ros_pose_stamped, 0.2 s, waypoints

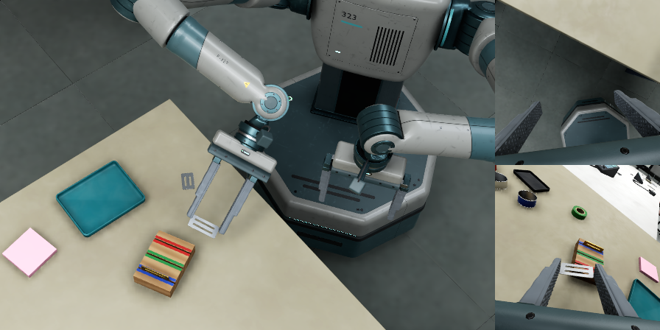R 713 -210 85, 81 -24 -54, -7 -95 32, 59. L 594 63 93, 0 0 -100, 0 -100 0, 128. Camera 1441 28 1513, -52 -12 -85, -28 96 4
right_pose: {position: {x: 0.7130, y: -0.2099, z: 0.0847}, orientation: {x: 0.875, y: 0.042, z: 0.455, w: 0.159}}
right_gripper: {position: 0.0588}
left_pose: {position: {x: 0.5938, y: 0.0632, z: 0.0929}, orientation: {x: -1.000, y: 0.000, z: 0.001, w: 0.001}}
left_gripper: {position: 0.1280}

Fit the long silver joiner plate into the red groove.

right_pose: {position: {x: 0.7162, y: -0.2111, z: 0.0929}, orientation: {x: 0.874, y: 0.138, z: 0.422, w: 0.198}}
right_gripper: {position: 0.0450}
left_pose: {position: {x: 0.5938, y: 0.0631, z: 0.0930}, orientation: {x: -1.000, y: 0.000, z: 0.001, w: 0.001}}
